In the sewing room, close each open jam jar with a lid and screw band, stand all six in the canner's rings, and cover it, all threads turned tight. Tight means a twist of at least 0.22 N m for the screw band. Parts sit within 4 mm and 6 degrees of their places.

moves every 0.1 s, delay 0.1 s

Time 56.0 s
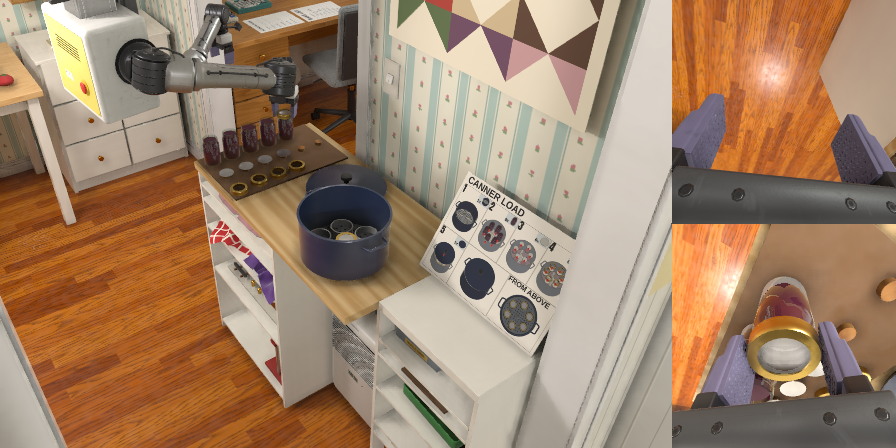C537 R451778780500600500595500469057e454705703 L385761862500600500565500424094e359741790

R500506498500558500500
R500506498500559500500
R500506499500559500500e499504500
R500506499500560500500
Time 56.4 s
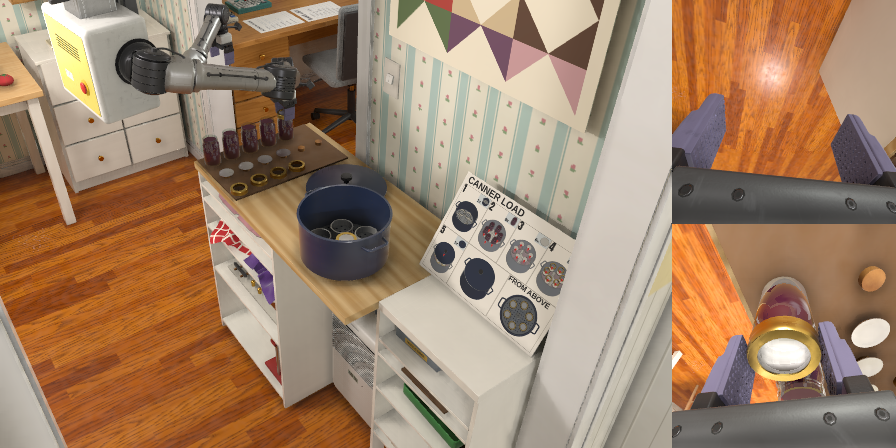C537 R451778780500600500540500409057e454707702 L385760862500600500565500424094e359741790

R500506498500559500500
R500506498500559500500
R500506498500559500500
R500506498500560500500
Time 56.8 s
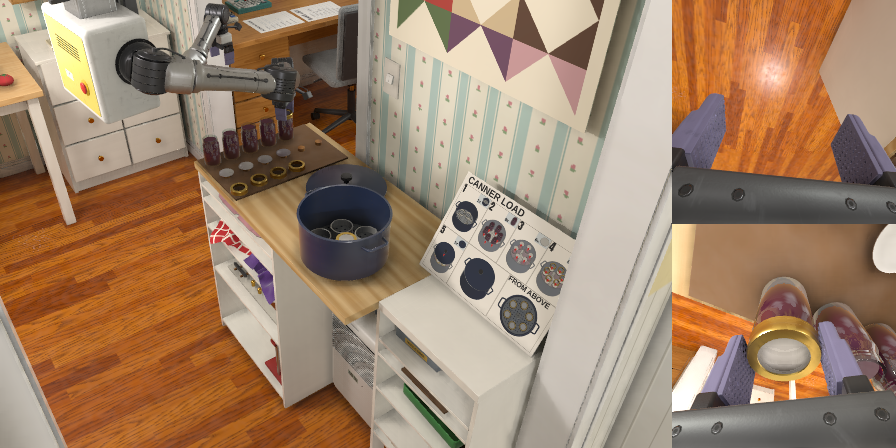C537 R451778780500600500456500410057e453708701 L385760862500600500565500424094e359741790

R500506499500560500500
R500506499499560500500
R499506499500559500500
R499506498500559500500
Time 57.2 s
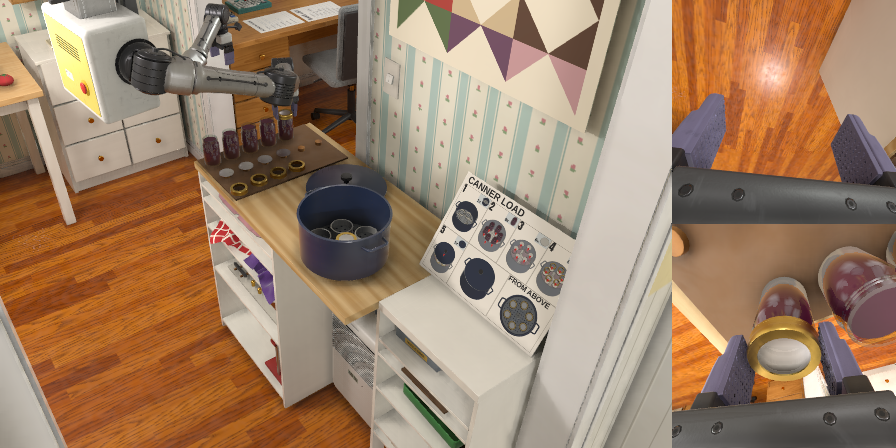C537 R451778780500600500403500476057e453711701 L385760862500600500565500424094e359741790

R500506498500559500500
R500506499499560500500
R500506499500560500500
R499506499500559500500
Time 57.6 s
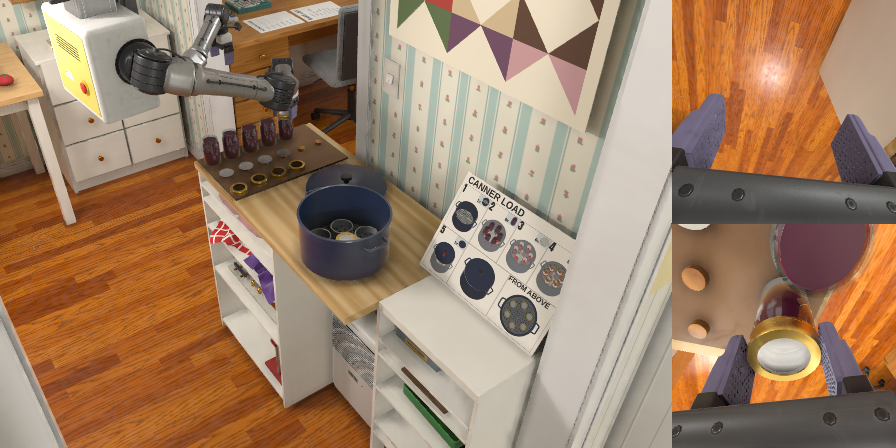C537 R450778780500600500419500559057e452714700 L385760862500600500565500424094e359741790

R500506499500559500500
R500506499500559500500
R500506499500560500500
R500506499500560500500
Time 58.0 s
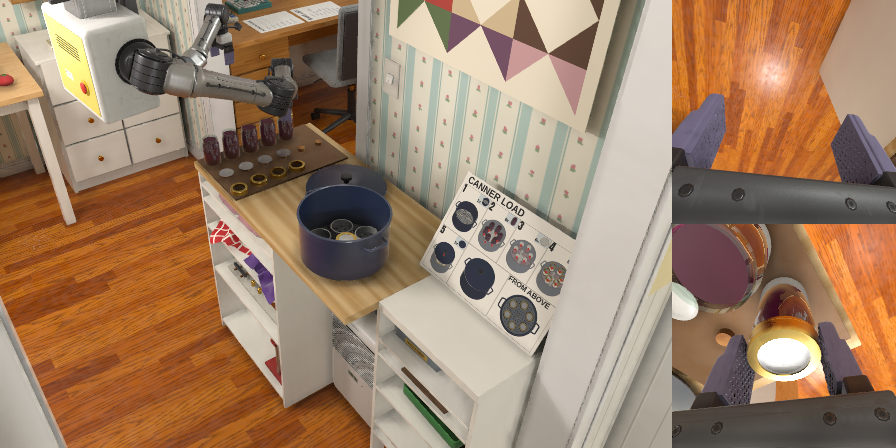C537 R450779780500600500492500600057e451718699 L385760862500600500565500424094e359741790

R500506499500559500500
R500506499500559500500
R500506499500560500500
R500506499500556500510
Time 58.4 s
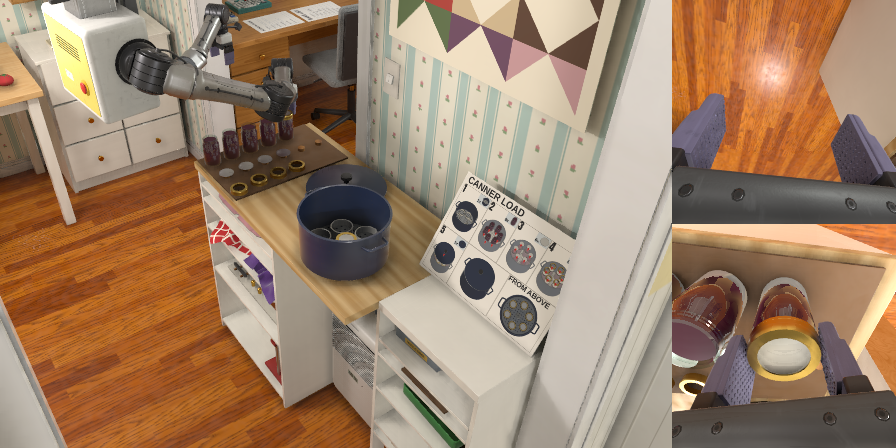C537 R450779780500600500571500570057e449722699 L385760862500600500565500424094e359741790

R500505499500535500507
R500505499500513500500
hold
R500500500500499500500
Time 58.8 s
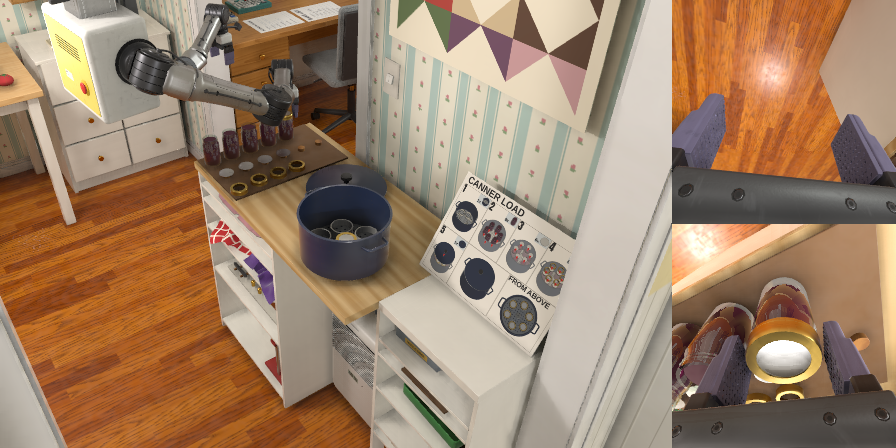C537 R450780779500600500594500535067e447725698 L385761862500600500565500424094e359741790

R500489500500492500500
R501481501500483500500
R501485501500467500500
R500495500500454500500
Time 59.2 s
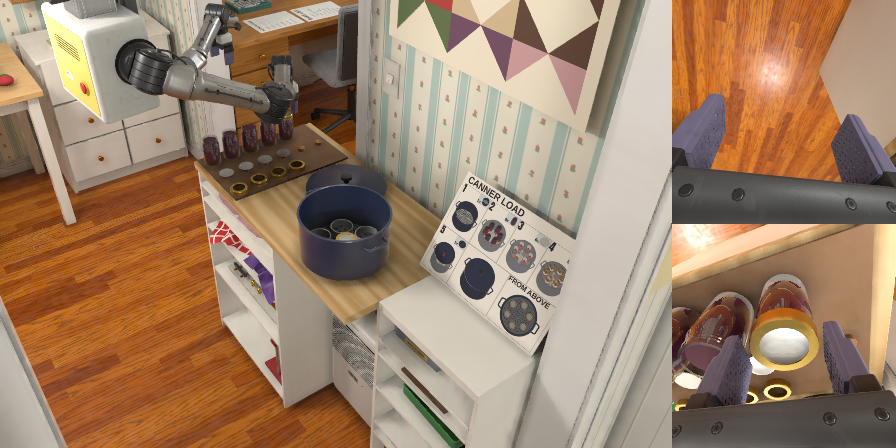C537 R451775780500600500586500551064e448723698 L385760862500600500565500424094e359741790

R500500499500447500500
R500500500500446500500
R500500500500446500500
R500500500500446501500
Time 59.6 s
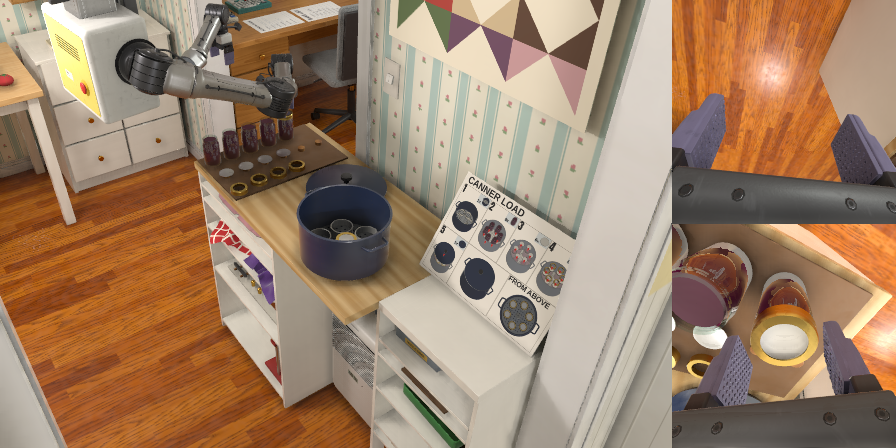C537 R450775780500600500525500597064e450719699 L385760862500600500565500424094e359741790

R500500500500446501500
R500500500500446500500
R500500500500446500500
R500500500500446500500
